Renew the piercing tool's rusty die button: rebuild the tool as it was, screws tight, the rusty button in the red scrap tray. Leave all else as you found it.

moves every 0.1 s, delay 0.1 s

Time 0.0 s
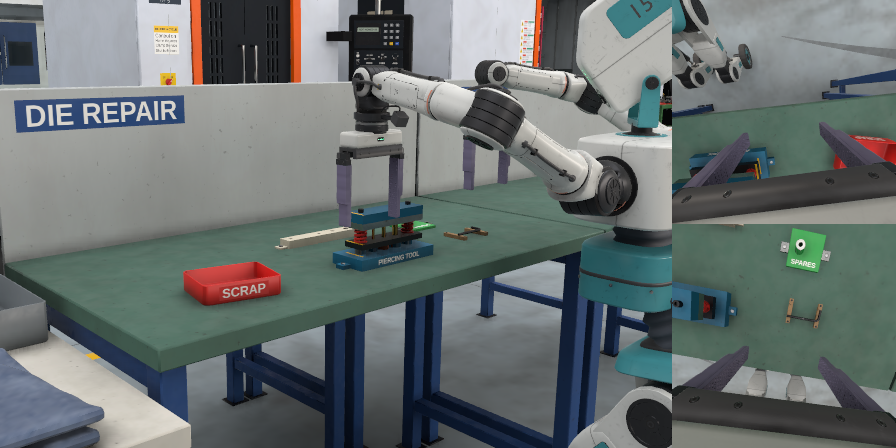C512 R592575717500600500573500568128e662520741 L517578624500600500427500431128e562523566

hold
R500498500 L500498500
R500492500e500492500 L500492500e500492500
R500484500e500483500 L500485500e500484500
R500478500e500479500 L500479500e500479500
R500475500e500478499 L500474500e501477501
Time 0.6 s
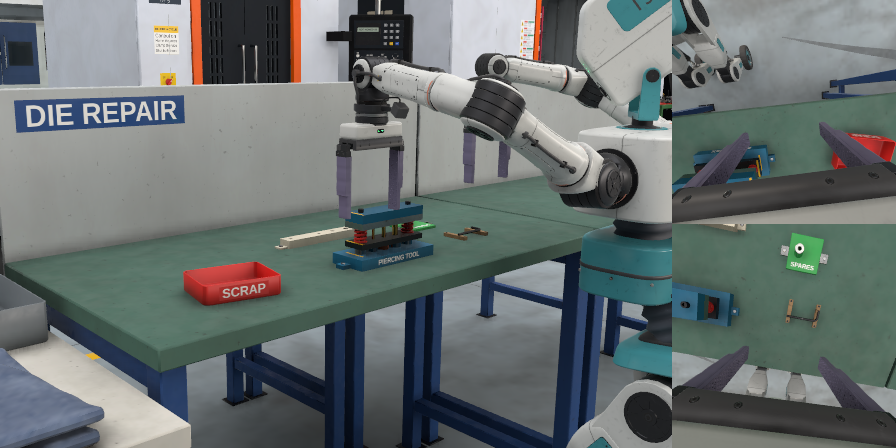C512 R592570717500600500573500568128e662517741 L517573624500600500427500431128e562519566

R500476500e500478499 L500475500e501477501
R500479500e500480500 L500479500e500480500
R500480500e500480500 L500480500e500480500
R500481500e500480500 L500482500e500481500
R500481500e500481500 L500481500e500481500
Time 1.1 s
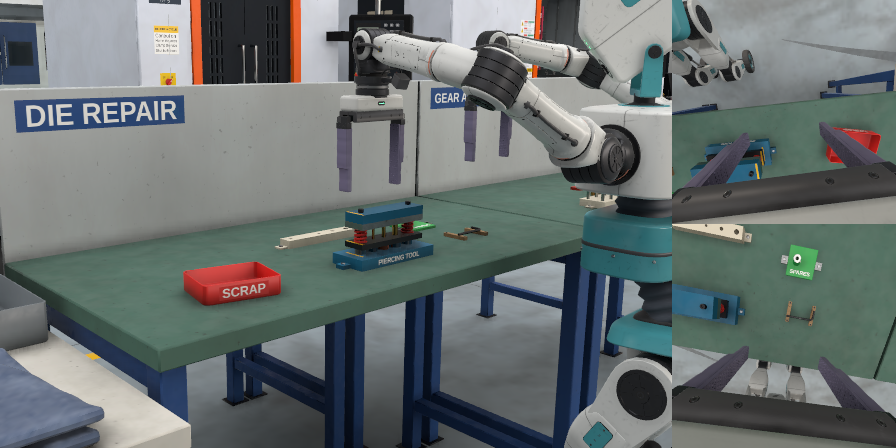C512 R592557717500600500573500568128e662505741 L517560624500600500427500431128e563507566

R500481500e500481500 L500481500e500481500
R500482500e500481501 L500482500e500481500
R500487500e500482502 L500487500e499483498
R500494500e500490502 L500494500e499490498
hold
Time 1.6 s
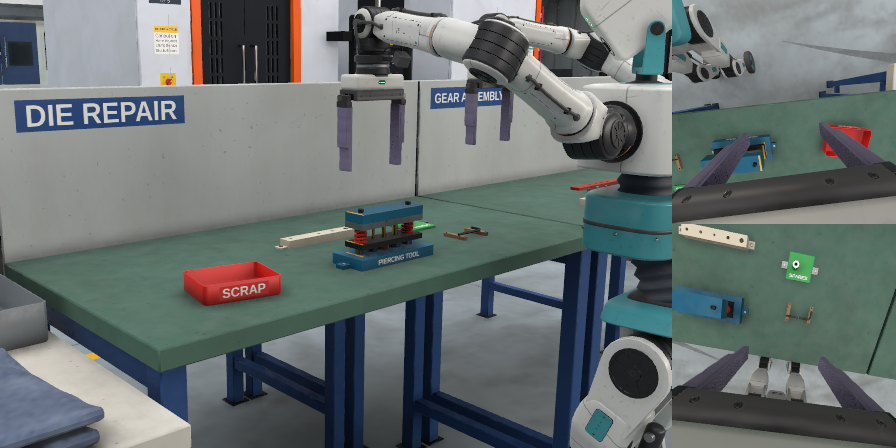C512 R592548717500600500573500569128e662494741 L517551624500600500427500431128e563497566

L500500500
hold
hold
hold
B497500505
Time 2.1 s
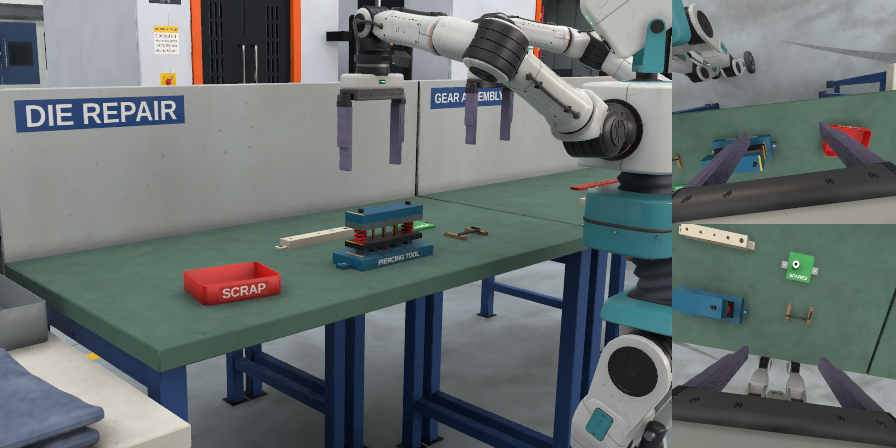C512 R592548717500600500573500568128e662494741 L517551624500600500427500431128e562496566

B491500516
B483500530
L501499497 B476499542
R500499497 B470498553
B466498561
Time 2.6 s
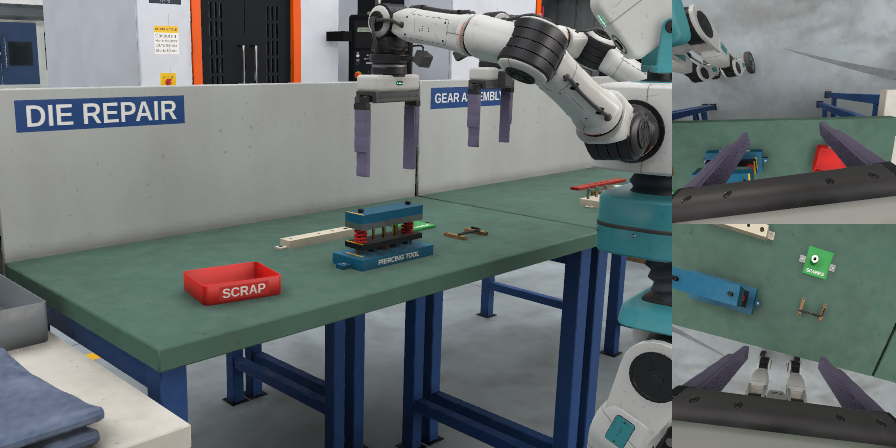C512 R590548703500600500565500576128e658494736 L526551602500600500435500424128e574496552

L501499499 B463498567
B460498571
L501500499 B459497573
B461497571
B463497567
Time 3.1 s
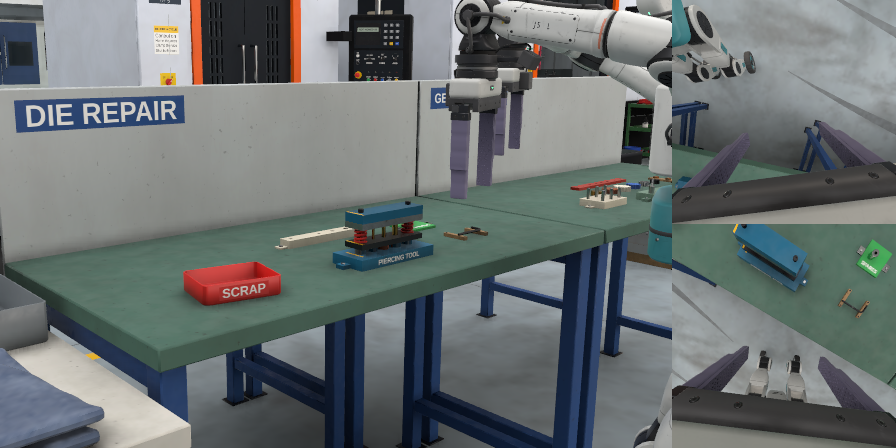C512 R593548665500600500543500590128e650494715 L558551551500600500457500409128e616497516

B466498561
B471499553
L499499501 B477499542
B483499530
L498500502 B491500517
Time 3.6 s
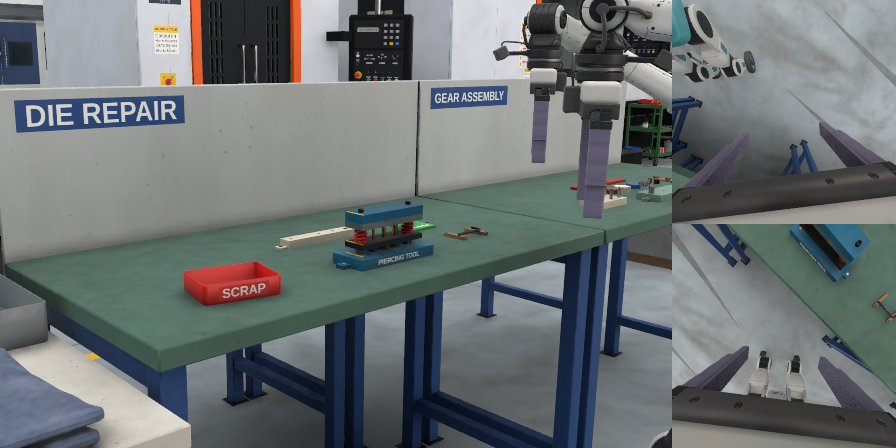C512 R602548638500600500523500597128e647493698 L591551519500600500477500403128e658497496

R499500502 L498500502 B499500507
L498501501 B508500505
B519500511
B530501519
B539501525
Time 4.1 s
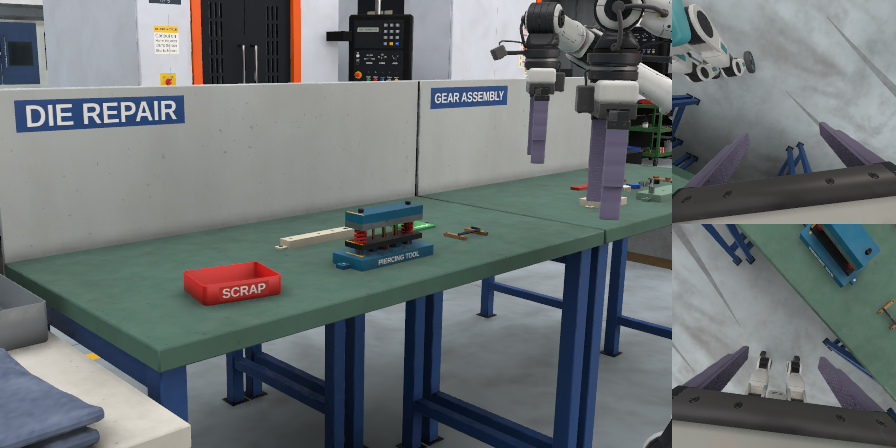C512 R598548635500600500519500598128e642493695 L591551515500600500481500402128e662496494

B547501531
L500500500 B553502536
B559502539
B563502541
B565503543
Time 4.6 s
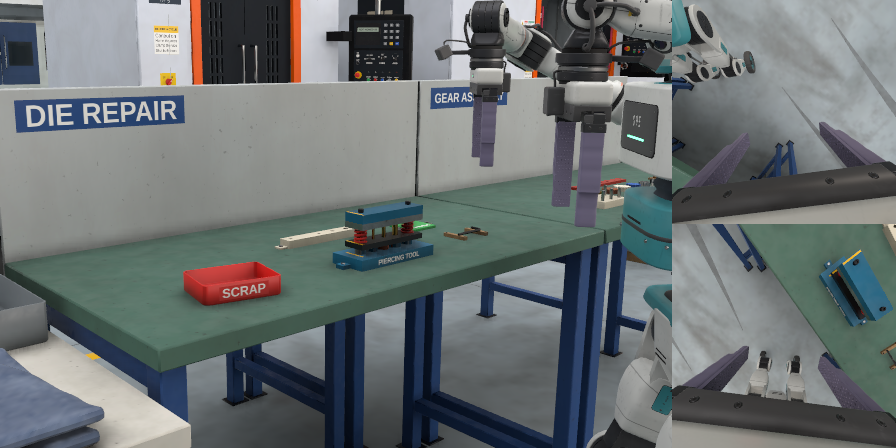C512 R567548623500600500506500600128e606493690 L577551505500600500494500400128e651496493

B564503543
B562502541
R501500499 L501500499 B559502539
B554502536
B547502531
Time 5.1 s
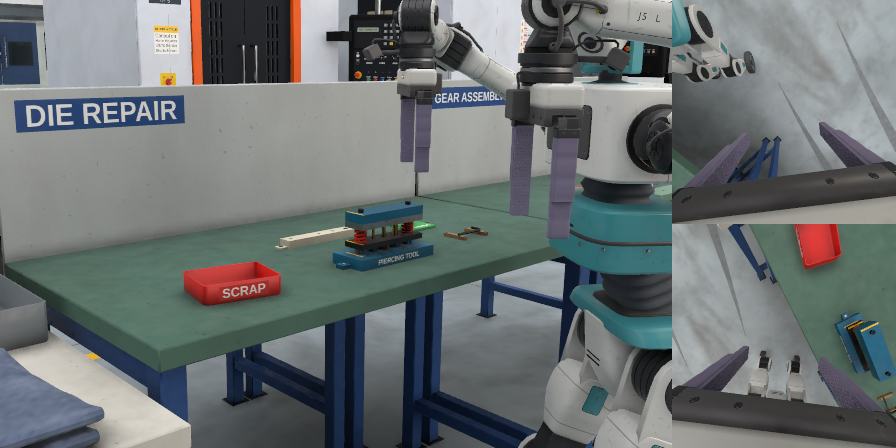C512 R533548605500600500490500599128e560494677 L561551489500600500510500401128e637496490

L501500500 B539501526
B530500520
R501499501 B520500513
R501499502 L500499501 B509500506
B502500498
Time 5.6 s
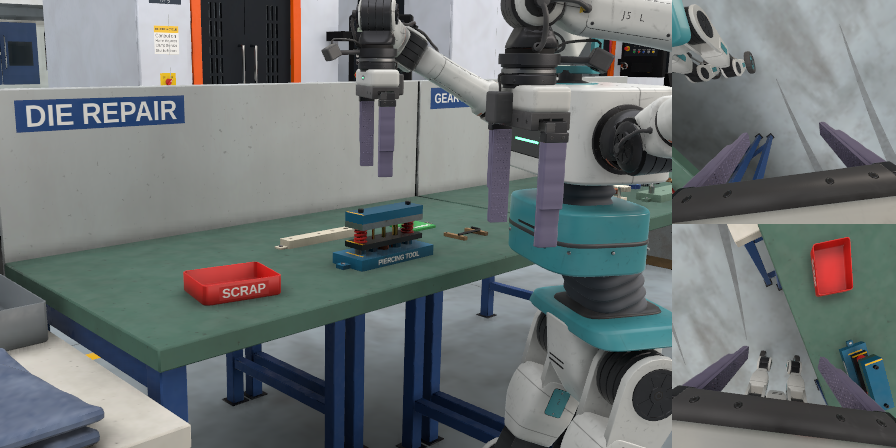C512 R517548594500600500482500598128e535494666 L554551480500600500518500402128e629496487

B499500488
B499500478
B500500468
L499500501 B501500459
L499500501 B501500451
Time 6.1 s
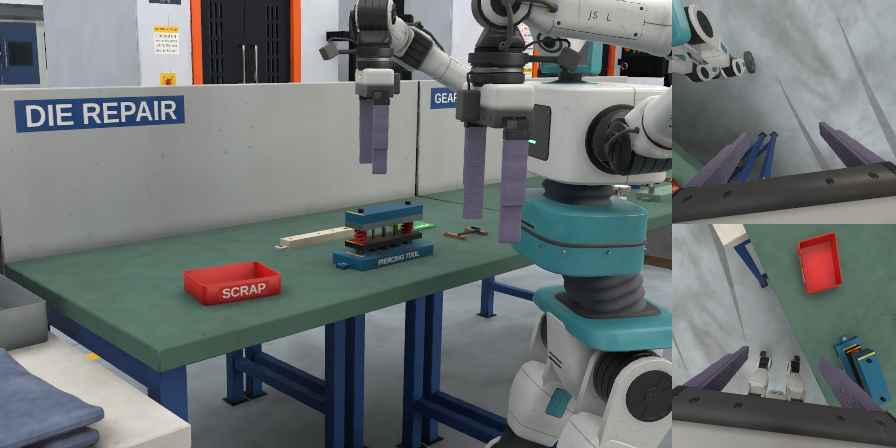C512 R516548602500600500490500599128e538494672 L544551486500600500510500401128e621496487

R500500501 L499500501 B500500443
R500500501 B500500437
B500500431
B500500427
L499500500 B500500424
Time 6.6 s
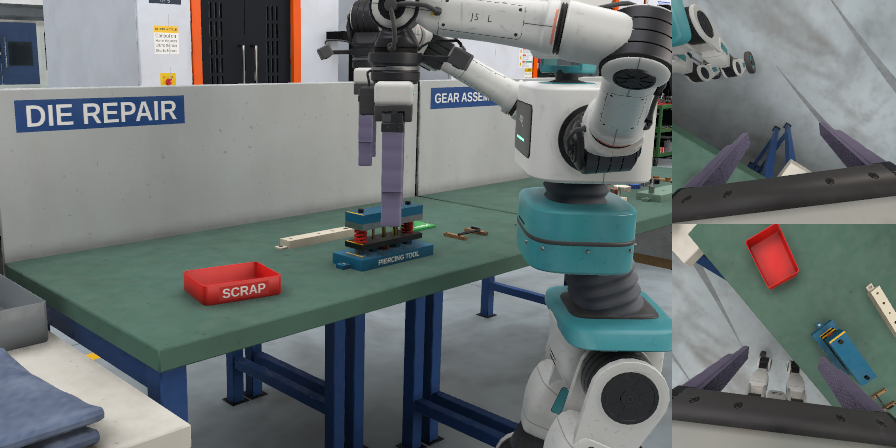C512 R516548629500600500514500599128e553494690 L515551510500600500486500401128e591496492

B500500423
B500500422
B500500423
B500500426
B499500431
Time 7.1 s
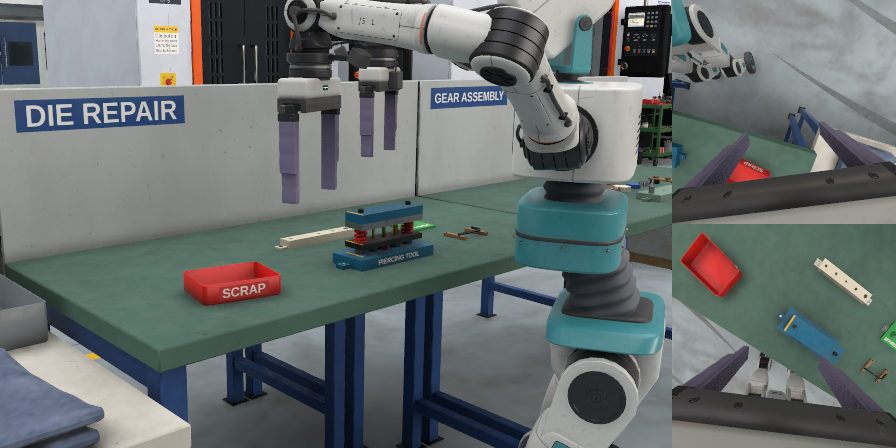C512 R524548661500600500543500591128e577494708 L488551548500600500458500409128e555496508

B499500436
B500500442
R500500500 B500500449
L500500500 B500500457
L501500499 B500500466
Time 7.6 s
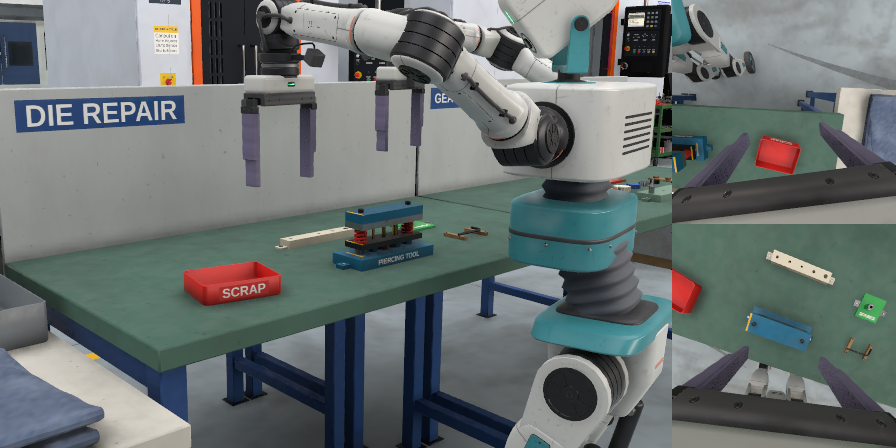C512 R537548683500600500562500578128e601494717 L476551581500600499438500421128e531496528

R500500499 B500500476
B500500486
R499500499 L500500498
hold
hold
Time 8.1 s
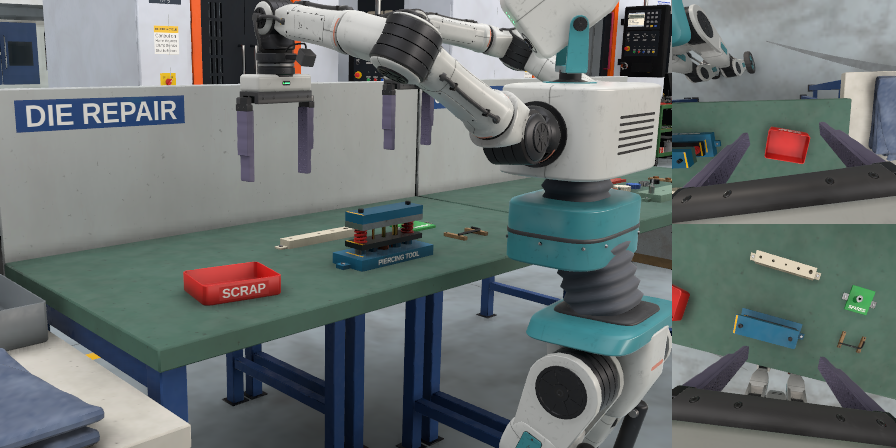C512 R541548688500600500567500574128e609494719 L474551590500600500433500426128e524496535

hold
L500500501
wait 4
R498502501500500501500
R494504502500500503500
R490506503499499505500
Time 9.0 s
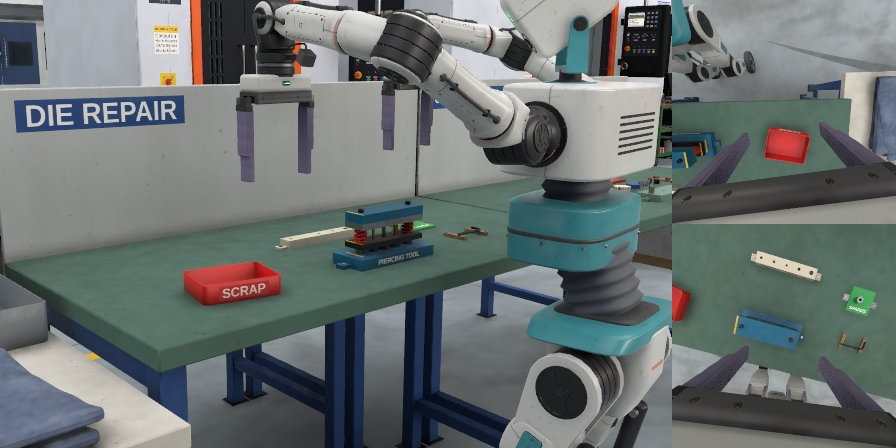C512 R540549688499600500567501574128e609494719 L474551590500600500433500426128e524496535

R487508504499499507500
R484509505499499509500
R481510506499499511500
R478510506498498513500
R475510506498497514500
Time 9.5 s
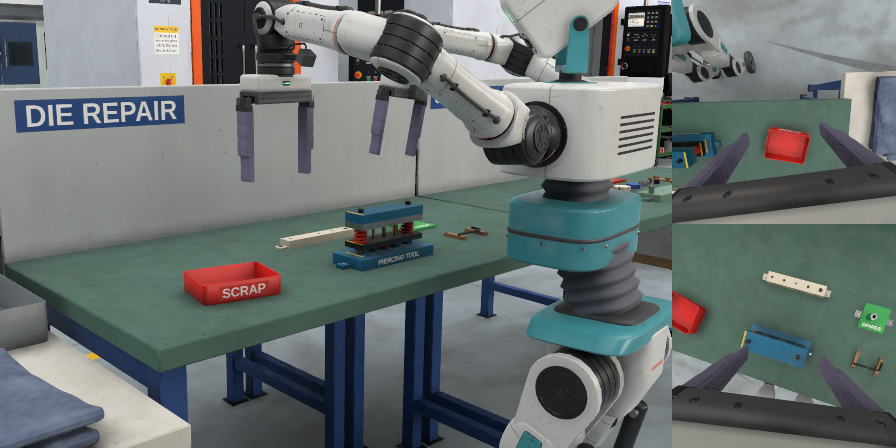C512 R532554691482598498564513576128e611497723 L474551590500600500433500426128e524496535

R474509506498496516500
R473508505498496518500
R473505503498495520500
R473501501498494522500
R475497499497493523500
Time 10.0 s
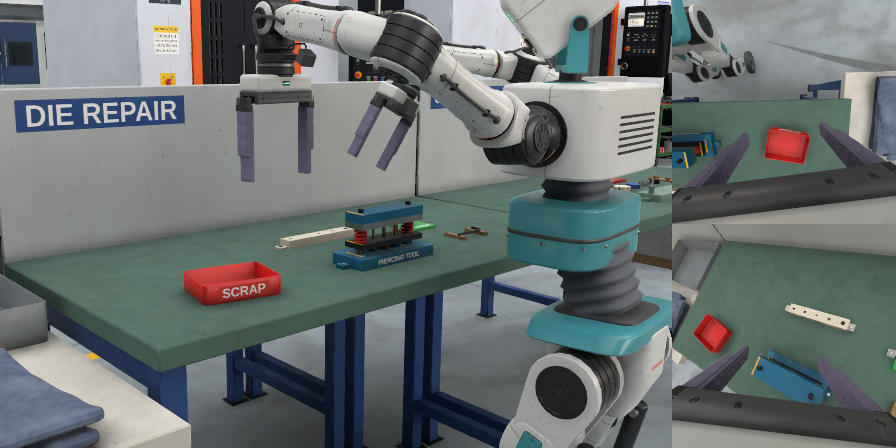C512 R517558694451587492549536580128e616505732 L474551590500600500433500426128e524496535

R479493495497491524500
R484487491497490525500
R488479488498490527500
R488467487500489530500
R487450486503488533500e515511508
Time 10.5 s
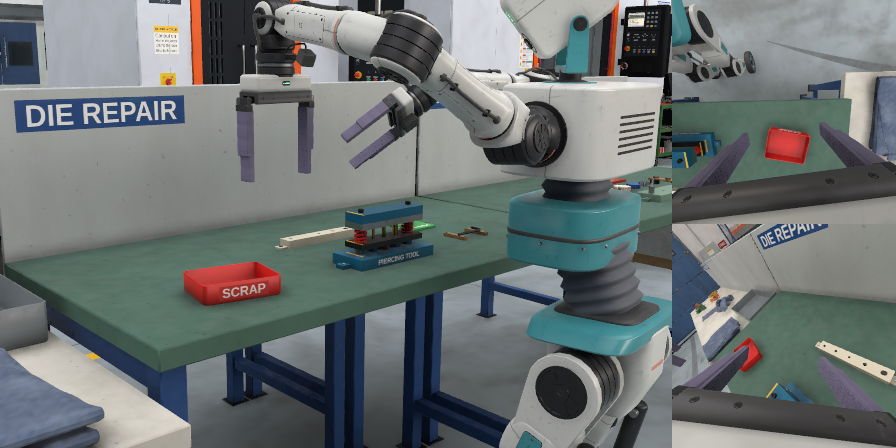C512 R507550690419553477511554584128e626518741 L474551590500600500433500426128e524496535

R488434483506488534500e509498503
R495427475507486534500e505494501
R506428465507483532500e501493499
R519435458508480530500e501493499
R531448452510477527500e501493499
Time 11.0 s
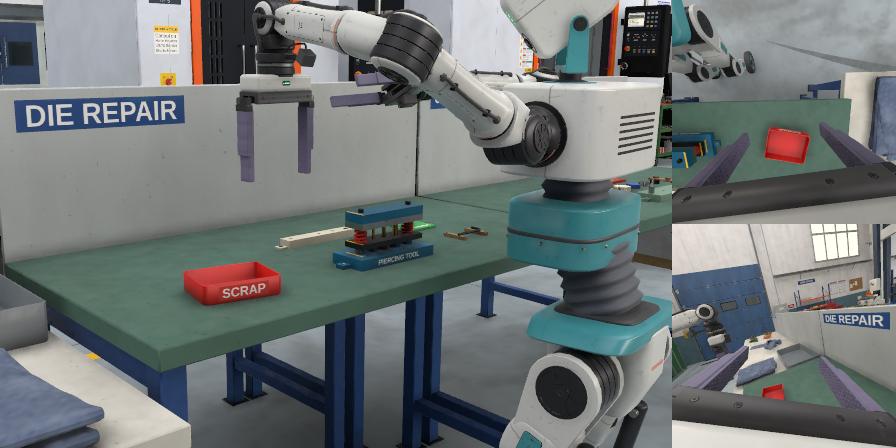C512 R505513675411502454457533584128e631518743 L474551590500600500433500426128e524496535

R541465449513474522500e501493499
R548482450516473518500e501494499
R552503454520472514500e500493498
R554519461522473510500e501492498
R552534472525475506500e501491498
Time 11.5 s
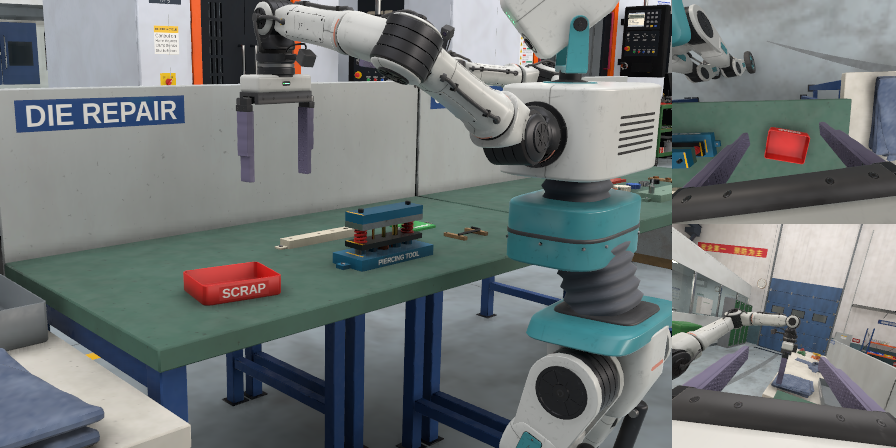C512 R530503649447496416416488553128e632513742 L474551590500600500433500426128e524496535

R548545485528477502500e501491498
R543552498530480499500e500490497
R537556511531484497500e500491497
R531557523532488496500e501492498
R525553533532491495500e501493498
